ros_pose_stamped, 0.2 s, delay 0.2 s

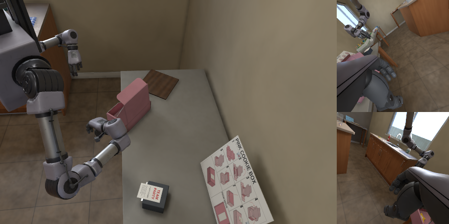R 169 -190 226, -20 21 -96, 3 98 21, 36, tips 15 21 124, 23 73 125, 5 73 125, -11 40 66, -27 38 59. L 367 349 171, -4 -6 -100, 47 88 -7, 47, tips 15 -16 124, 23 -78 125, 5 -78 125, -11 -41 66, -27 -38 59. Base. Camera -102 -894 1252, 49 42 -76, 72 -69 8
right_pose: {position: {x: 0.1685, y: -0.1901, z: 0.2257}, orientation: {x: -0.005, y: -0.989, z: -0.106, w: 0.102}}
right_gripper: {position: 0.0364}
right_thumb: {thumb_x: 0.0147, thumb_y: 0.0212, thumb_z: 0.1244}
right_index: {index_x: 0.0228, index_y: 0.0726, index_z: 0.1250}
right_middle: {middle_x: 0.0050, middle_y: 0.0726, middle_z: 0.1254}
right_ring: {ring_x: -0.0113, ring_y: 0.0399, ring_z: 0.0659}
right_little: {little_x: -0.0270, little_y: 0.0375, little_z: 0.0592}
left_pose: {position: {x: 0.3671, y: 0.3494, z: 0.1714}, orientation: {x: -0.244, y: -0.969, z: 0.033, w: 0.010}}
left_gripper: {position: 0.0467}
left_thumb: {thumb_x: 0.0148, thumb_y: -0.0161, thumb_z: 0.1242}
left_index: {index_x: 0.0233, index_y: -0.0777, index_z: 0.1254}
left_middle: {middle_x: 0.0050, middle_y: -0.0778, middle_z: 0.1250}
left_ring: {ring_x: -0.0114, ring_y: -0.0405, ring_z: 0.0656}
left_little: {little_x: -0.0271, little_y: -0.0377, little_z: 0.0592}
base: {forward: 0.0000, left: 0.0000, turn_left: 0.000}

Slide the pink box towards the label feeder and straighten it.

right_pose: {position: {x: 0.1699, y: -0.1914, z: 0.2260}, orientation: {x: -0.005, y: -0.989, z: -0.105, w: 0.101}}
right_gripper: {position: 0.0366}
right_thumb: {thumb_x: 0.0146, thumb_y: 0.0211, thumb_z: 0.1244}
right_index: {index_x: 0.0227, index_y: 0.0724, index_z: 0.1249}
right_middle: {middle_x: 0.0050, middle_y: 0.0728, middle_z: 0.1254}
right_ring: {ring_x: -0.0115, ring_y: 0.0402, ring_z: 0.0655}
right_little: {little_x: -0.0274, little_y: 0.0378, little_z: 0.0589}
left_pose: {position: {x: 0.3686, y: 0.3480, z: 0.1714}, orientation: {x: -0.245, y: -0.969, z: 0.033, w: 0.010}}
left_gripper: {position: 0.0466}
left_thumb: {thumb_x: 0.0148, thumb_y: -0.0162, thumb_z: 0.1242}
left_index: {index_x: 0.0233, index_y: -0.0772, index_z: 0.1254}
left_middle: {middle_x: 0.0050, middle_y: -0.0782, middle_z: 0.1250}
left_ring: {ring_x: -0.0114, ring_y: -0.0405, ring_z: 0.0657}
left_little: {little_x: -0.0271, little_y: -0.0377, little_z: 0.0591}
base: {forward: -0.0229, left: 0.0134, turn_left: 0.029}
